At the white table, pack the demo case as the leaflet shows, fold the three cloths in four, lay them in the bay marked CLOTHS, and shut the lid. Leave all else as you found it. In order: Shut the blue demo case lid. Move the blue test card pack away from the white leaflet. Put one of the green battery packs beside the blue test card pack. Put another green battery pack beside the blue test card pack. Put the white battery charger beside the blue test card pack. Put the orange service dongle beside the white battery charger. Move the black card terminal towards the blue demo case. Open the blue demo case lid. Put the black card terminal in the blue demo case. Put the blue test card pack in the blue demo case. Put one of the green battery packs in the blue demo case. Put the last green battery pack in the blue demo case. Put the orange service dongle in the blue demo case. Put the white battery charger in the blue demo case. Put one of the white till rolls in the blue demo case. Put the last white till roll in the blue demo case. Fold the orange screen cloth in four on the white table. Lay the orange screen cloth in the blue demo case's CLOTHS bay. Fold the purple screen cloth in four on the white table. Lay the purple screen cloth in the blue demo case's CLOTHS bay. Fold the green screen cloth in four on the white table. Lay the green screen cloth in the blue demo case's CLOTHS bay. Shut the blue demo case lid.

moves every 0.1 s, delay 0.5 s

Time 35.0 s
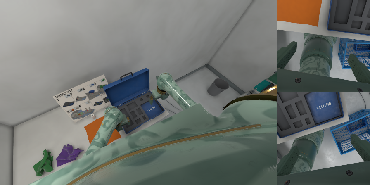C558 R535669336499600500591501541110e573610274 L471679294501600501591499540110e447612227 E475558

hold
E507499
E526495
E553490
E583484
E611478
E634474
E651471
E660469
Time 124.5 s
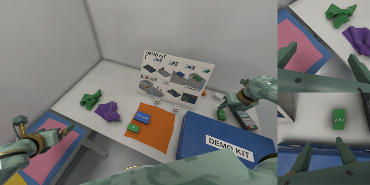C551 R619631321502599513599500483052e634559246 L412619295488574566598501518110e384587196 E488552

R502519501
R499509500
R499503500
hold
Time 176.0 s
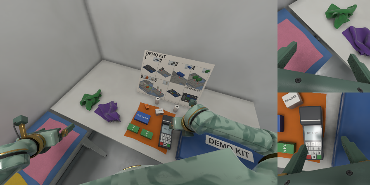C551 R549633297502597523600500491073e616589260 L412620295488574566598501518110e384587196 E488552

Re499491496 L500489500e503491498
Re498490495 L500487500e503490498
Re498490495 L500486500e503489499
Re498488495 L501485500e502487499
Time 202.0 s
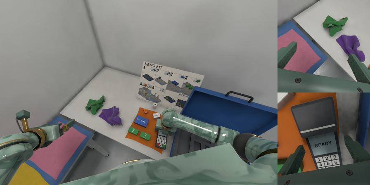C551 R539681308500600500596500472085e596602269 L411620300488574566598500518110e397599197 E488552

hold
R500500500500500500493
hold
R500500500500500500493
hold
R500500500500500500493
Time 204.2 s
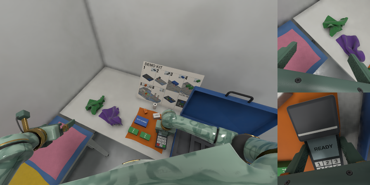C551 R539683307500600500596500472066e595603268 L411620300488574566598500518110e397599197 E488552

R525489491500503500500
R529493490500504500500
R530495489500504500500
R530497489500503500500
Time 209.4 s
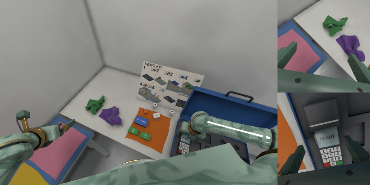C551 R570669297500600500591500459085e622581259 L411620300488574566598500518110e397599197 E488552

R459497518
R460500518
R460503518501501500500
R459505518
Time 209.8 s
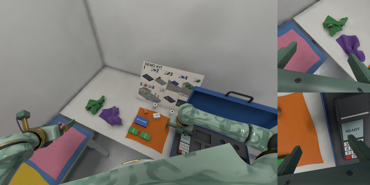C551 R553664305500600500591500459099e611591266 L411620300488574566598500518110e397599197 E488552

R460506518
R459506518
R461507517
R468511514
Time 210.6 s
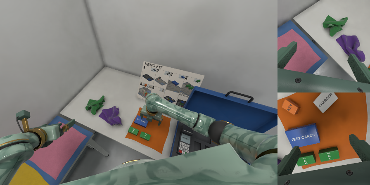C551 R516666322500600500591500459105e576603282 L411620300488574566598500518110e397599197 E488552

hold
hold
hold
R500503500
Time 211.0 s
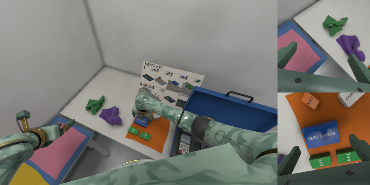C551 R506672327500600500591500459105e563603285 L411620300488574566598500518110e397599197 E488552

R500507500
R500513500
R499516500500499500500
R499516500
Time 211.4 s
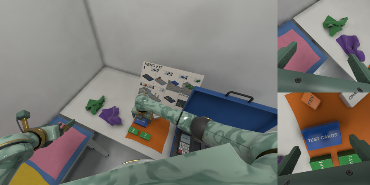C551 R505674327500600500591500459105e563603285 L411620300488574566598500518110e397599197 E488552

R500513501
R500509500
R500504500
R501502499
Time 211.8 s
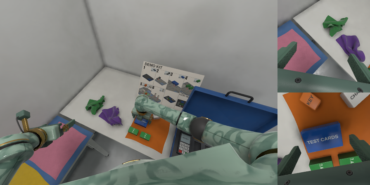C551 R505677328500600500591500459105e561604285 L411620300488574566598500518110e397599197 E488552

hold
R500500500
hold
R500499500500500500496
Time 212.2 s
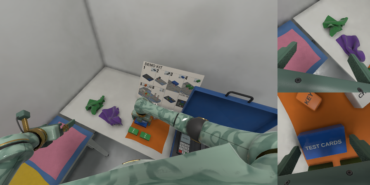C551 R505683328500600500591500460105e558604285 L411620300488574566598500518110e397599197 E488552

hold
R500500500500500500496
R500500500
R500499500500500500496
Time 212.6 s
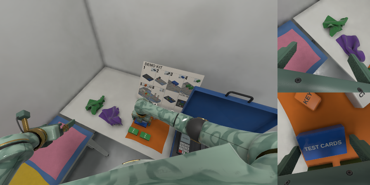C551 R505684328500600500591500460105e558604285 L411620300488574566598500518110e397599197 E488552

hold
R501500500500500500496
hold
R500500500500500500496
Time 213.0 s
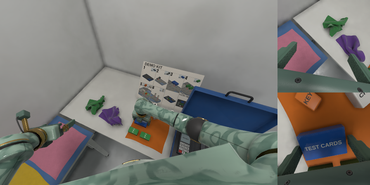C551 R505684328500600500591500460097e558604285 L411620300488574566598500518110e397599197 E488552

hold
hold
hold
R500494499
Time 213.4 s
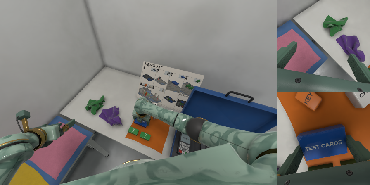C551 R505684328500600500591500460090e558604285 L411620300488574566598500518110e397599197 E488552

R501486499
R502476500
R503468499
R511470496e521497502
R520476493
R530483490
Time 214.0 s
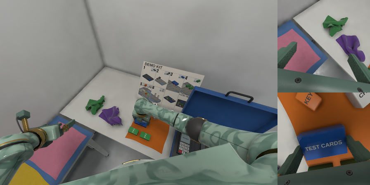C551 R505683328500600500592500460090e559604285 L411620300488574566598500518110e397599197 E488552

R537489488
R539491487
R540491487
R539492487
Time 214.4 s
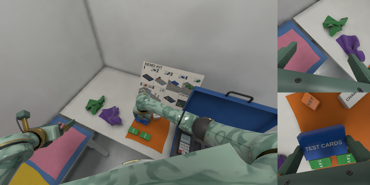C551 R506672327500600501592501460090e566603285 L411620300488574566598500518110e397599197 E488552

R539493487
R540494487
R540496487
R540499488
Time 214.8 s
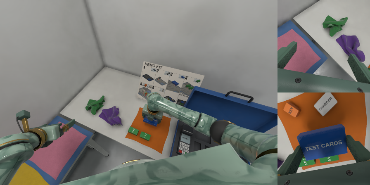C551 R522665322500600501592501460090e582602281 L411620300488574566598500518110e397599197 E488552

R540499488
R540499488
R541500488
R540500488
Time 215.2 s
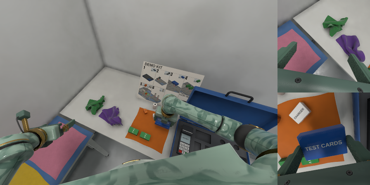C551 R540662316500600500591501460090e599597274 L411620300488574566598500518110e397599197 E488552

R540500488
R540499488
R540500487
R540502489
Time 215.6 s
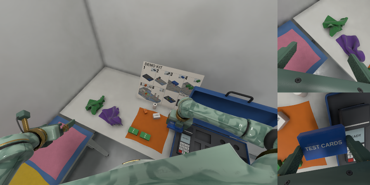C551 R555661311500600500591500459090e613588267 L411620300488574566598500518110e397599197 E488552

R539505491
R537510494
R536515496
R528516497
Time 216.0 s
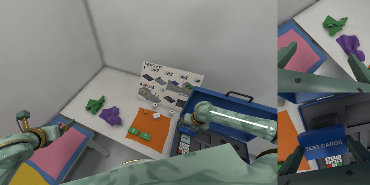C551 R576661305500600500591500459090e625575261 L411620300488574566598500518110e397599197 E488552

R519516498
R510516499
R503514500
R500509500
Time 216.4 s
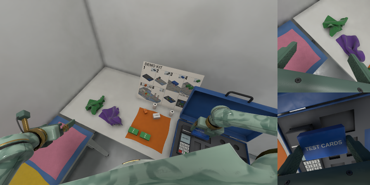C551 R591663301500600500591500459090e631563259 L411620300488574566598500518110e397599197 E488552

R500505500
hold
hold
R500500499
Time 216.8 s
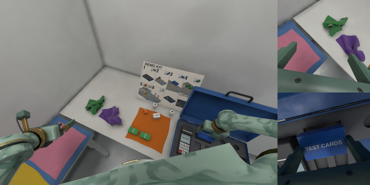C551 R602672300500600500591500459090e631565257 L411620300488574566598500518110e397599197 E488552

hold
hold
R500500500
hold
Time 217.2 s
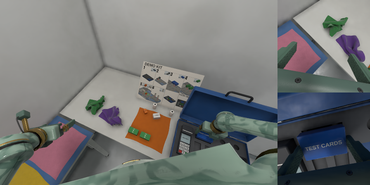C551 R602675300500600500591500459090e630568257 L411620300488574566598500518110e397599197 E488552

R501501500
R501503499
R501504499
R500504499
R500504499
R500504500
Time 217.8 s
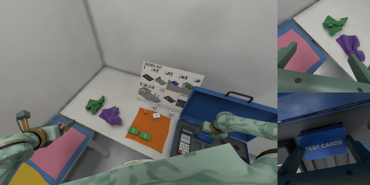C551 R602675300500600500591500459090e630568257 L411620300488574566598500518110e397599197 E488552

R500504500
R500504500
R500504500
R500504500
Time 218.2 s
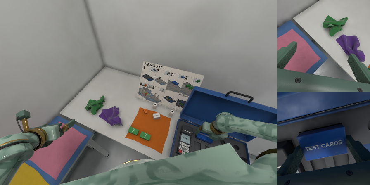C551 R603677299500600500591500459090e629569257 L411620300488574566598500518110e397599197 E488552

hold
R500501500
hold
hold
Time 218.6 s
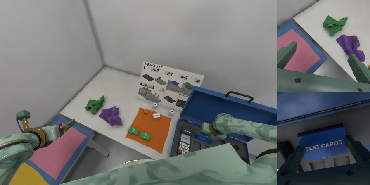C551 R603679299500600500591500459090e628571256 L411620300488574566598500518110e397599197 E488552

R500501500500500500510
R500501500500500500507
hold
hold
hold
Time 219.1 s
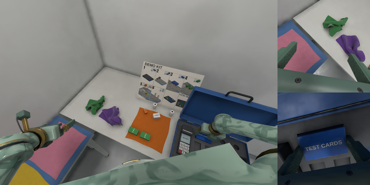C551 R603680299500600500591500459090e628572256 L411620300488574566598500518110e397599197 E488552

hold
R500494500
R500486500
R499475500500499500500
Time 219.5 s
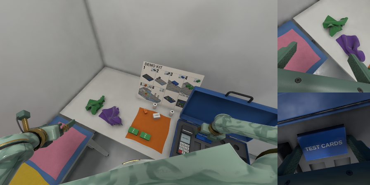C551 R602680299500600500591500459096e628572256 L411620300488574566598500518110e397599197 E488552

R497467500500498500497
R491470500500496500500
R483477500499492500496
R476486501499487500500
R470492502500484501496
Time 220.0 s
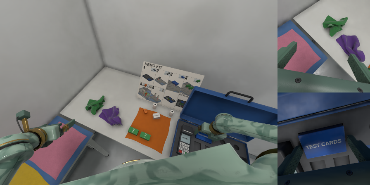C551 R602677299500600500591500459097e629570256 L411620300488574566598500518110e397599197 E488552

R467495501500484501500
R467496501500484500496
R467496501500483500500
R468496501500483500496
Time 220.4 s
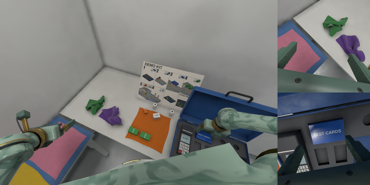C551 R599665299500600500594500466090e632560259 L411620300488574566598500518110e397599197 E488552

R468496501500483500500
R468496501500483500496
R468497501500484500500
R467497501500484500496
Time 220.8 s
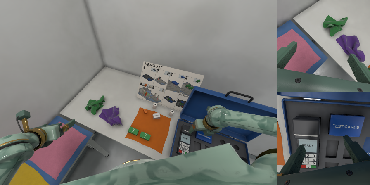C551 R585662300500600500600500490082e630567260 L411620300488574566598500518110e397599197 E488552

R466498501500483500500
R465501501500483500496
R464503500500484500500
R464504500500484500500
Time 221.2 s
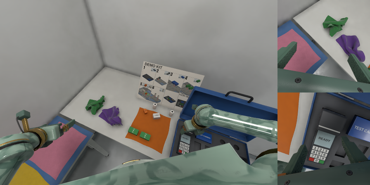C551 R570660301500600500599500517074e624576262 L411620300488574566598500518110e397599197 E488552

R464504500500483500500
R464504500500483500496
R464505500500484500500
R464505500500484500496
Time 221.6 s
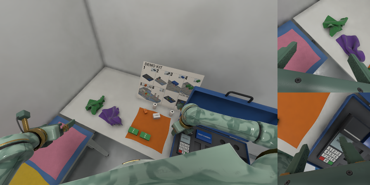C551 R557659302500600500592500539065e616586266 L411620300488574566598500518110e397599197 E488552

R464504500500483500500
R464504500500484500500
R464506500500484500500
R467508500500485500496
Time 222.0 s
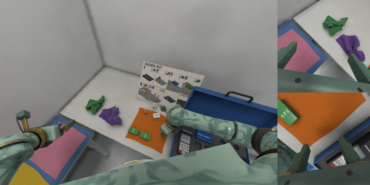C551 R541661302500600500579500561061e604595271 L411620300488574566598500518110e397599197 E488552

R475514500500488500500
R483519500500492500500
R491519500500496501500
R497515500
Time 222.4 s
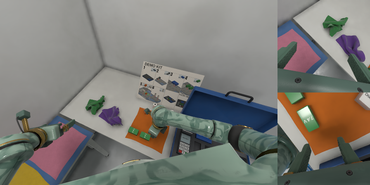C551 R523664302500600500558500581058e590601276 L411620300488574566598500518110e397599197 E488552

R500508499
R501502499500500500500
hold
R500499500
